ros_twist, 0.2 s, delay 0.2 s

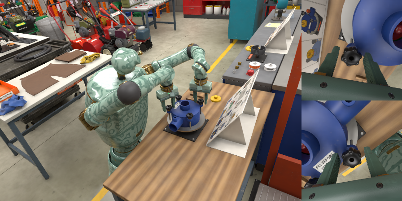R 345 86 1004, 0 -1 -100, -47 -88 1, 47. L 477 213 1004, 0 0 -100, -99 -12 0, 47. Base. Camera 879 -692 1717, -53 63 -57, 81 57 -13

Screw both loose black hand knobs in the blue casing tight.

right_twist: {linear: {x: 0.000, y: 0.004, z: -0.001}, angular: {x: 0.00, y: 0.00, z: 2.16}}
right_gripper: {position: 0.047}
left_twist: {linear: {x: 0.000, y: -0.002, z: -0.002}, angular: {x: 0.00, y: 0.00, z: 2.16}}
left_gripper: {position: 0.047}
cmd_vel: {linear: {x: 0.000, y: 0.000}, angular: {z: 0.00}}
